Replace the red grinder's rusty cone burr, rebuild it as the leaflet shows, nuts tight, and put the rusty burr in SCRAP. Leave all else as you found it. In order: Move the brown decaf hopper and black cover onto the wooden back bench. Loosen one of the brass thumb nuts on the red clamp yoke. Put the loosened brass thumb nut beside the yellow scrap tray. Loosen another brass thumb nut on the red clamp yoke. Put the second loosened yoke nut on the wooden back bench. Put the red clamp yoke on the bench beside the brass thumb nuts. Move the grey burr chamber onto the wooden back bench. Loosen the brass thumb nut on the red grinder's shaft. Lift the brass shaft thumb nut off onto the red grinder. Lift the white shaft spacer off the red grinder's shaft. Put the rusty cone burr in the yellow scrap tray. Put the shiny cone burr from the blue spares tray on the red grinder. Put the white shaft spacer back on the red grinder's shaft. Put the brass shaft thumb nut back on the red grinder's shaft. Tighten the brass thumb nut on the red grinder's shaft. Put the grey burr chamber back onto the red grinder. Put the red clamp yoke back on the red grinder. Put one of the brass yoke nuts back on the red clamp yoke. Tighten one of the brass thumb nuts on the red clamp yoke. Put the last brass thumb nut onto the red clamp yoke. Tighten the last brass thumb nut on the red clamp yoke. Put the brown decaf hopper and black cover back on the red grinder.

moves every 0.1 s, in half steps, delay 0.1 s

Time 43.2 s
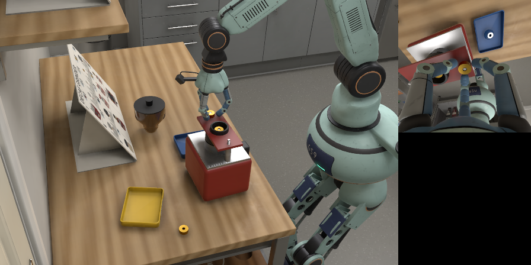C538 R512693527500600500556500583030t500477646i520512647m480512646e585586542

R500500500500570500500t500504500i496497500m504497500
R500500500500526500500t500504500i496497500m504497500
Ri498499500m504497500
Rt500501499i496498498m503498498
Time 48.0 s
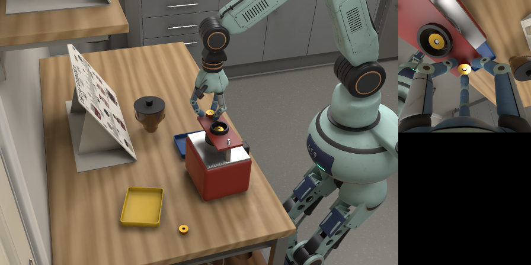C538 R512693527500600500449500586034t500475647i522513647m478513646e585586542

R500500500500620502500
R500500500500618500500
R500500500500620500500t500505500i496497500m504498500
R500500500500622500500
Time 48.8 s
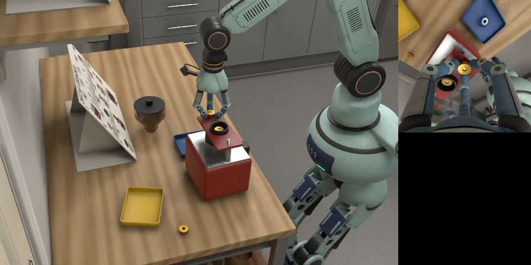C538 R512693527500600500585500553024t500481647i517510647m483510646e585586542

Ri500500499m504497500
R500502500500492500500t500506498i494496497m504497498
R500502500500450500500t500511496i489494494m509494495
R500500500500404500500t500510497
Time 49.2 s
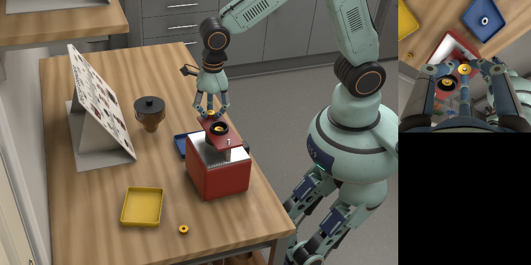C538 R512693527500600500581500558022t500481646i517509647m484509647e585586542

R500500500500384500500t500509496i488493494m510495495
R500500500500380500500t500510496i487491493m512494494
R500500500500378498500t500511495i486490492m513494493
R500500500500380498500m514493493
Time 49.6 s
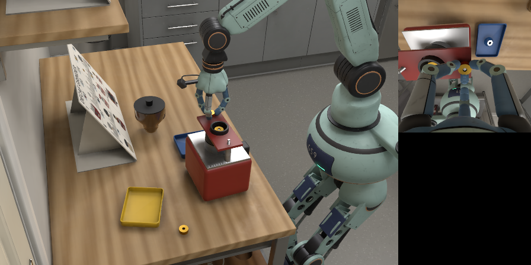C538 R512693527500600500509500600020t500482646i516510647m484509646e585586542

R500500500500380500500
R500500500500380500500t500511495
R500500500500380500500m514494493
R500500500500380500500
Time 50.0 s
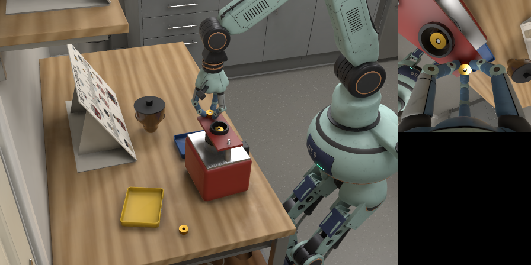C538 R512693527500600500428500569020t500482646i515510646m484509646e585586542

R500500500500380500500
R500500500500380498500
R500500500502380498500
R500500500500380500500
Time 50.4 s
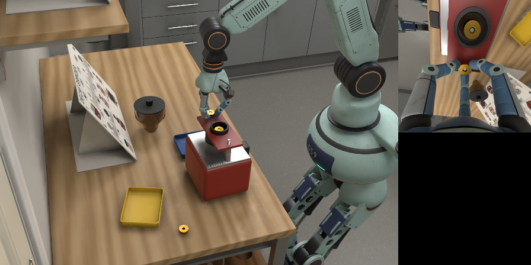C538 R512693527500600500401500487020t500483646i516510647m485509646e585586542

R500500500500380500500
R500500500500378498500
R500500498500378498500
R500500498500380500500
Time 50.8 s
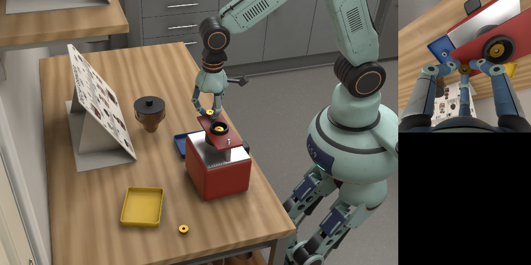C538 R512693527500600500448500414020t500482646i516509646m485509646e585586542

R500498500500380500500
R500500500500380500500
R500500498500380500500
R502498498500380500500t500509496i489494495m511496495
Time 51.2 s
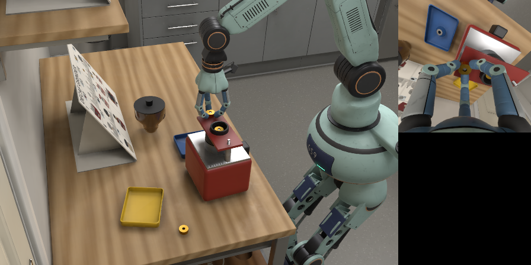C538 R512693527500600500534500406020t500482646i516509646m485509646e585586542

R502500500502378500500t500503499i496498499m504499499
R500500500502396500500t500499500i501501500m499501500
R500500500500480500500t500497500i503501500m497502500
R500500500500568500500t500495500i504502500m496503500
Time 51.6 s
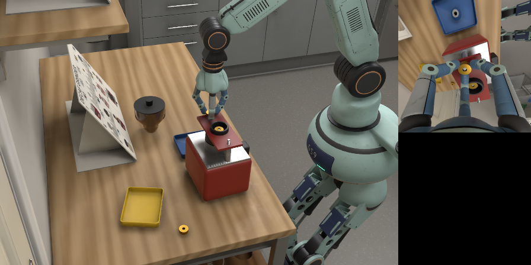C538 R512693527500600500590500456023t500481647i517510647m483510647e585586542

R502500500500612500500t500494500i505503500m495503500
R500500500500620500500i504502500
R500500500500620500500t500498500m498501500
R500500500500620502500m499500500
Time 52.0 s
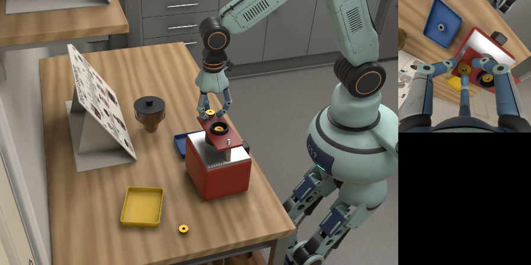C538 R512693527500600500531500405034t500475647i521513647m479513647e585586542

R500500500500620502500
R500500500500622500500
R500500500500620500500
R500502500500620502500
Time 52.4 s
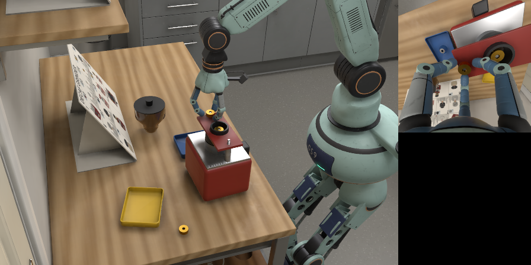C538 R512693527500600500445500417034t500475647i522513647m478513647e585586542

R500500500500620502500
R500500500498620500500
R500500500498620500500
R500500500500620500500
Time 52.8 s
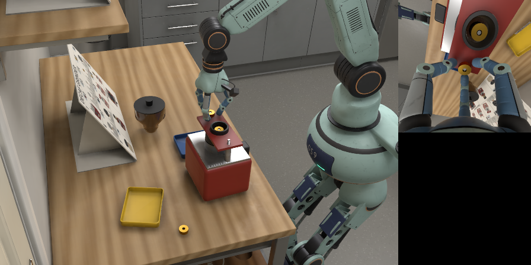C538 R512693527500600500400500492034t500475647i522513647m478513647e585586542

R500500500500620502500
R500500500500620502500
R500500500500618500500
R500500500500620500500
